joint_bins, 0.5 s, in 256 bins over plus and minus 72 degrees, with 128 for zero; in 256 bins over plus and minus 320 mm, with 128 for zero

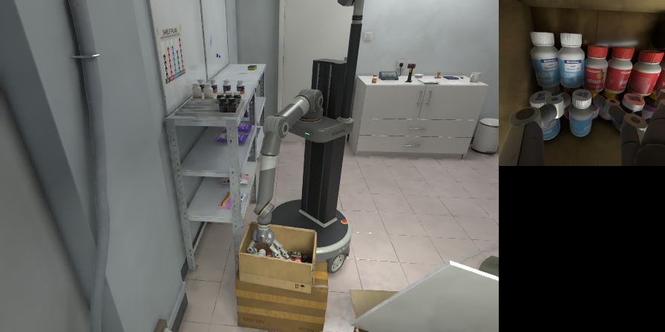R joints -19 90 5 73 -9 9 -105, 598 236 452, 13 11 -99, -62 78 1, 40, tips 0 -33 176, 30 125 157, 0 31 178, -30 124 157. Torso joints 740. Base. Camera 1325 1140 1577, -53 -72 -46, -80 60 -3

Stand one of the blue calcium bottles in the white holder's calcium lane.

128 129 128 127 128 128 128 67 128 128 128 128 128 128 128 128 128 128 128 128 128 128 128 128
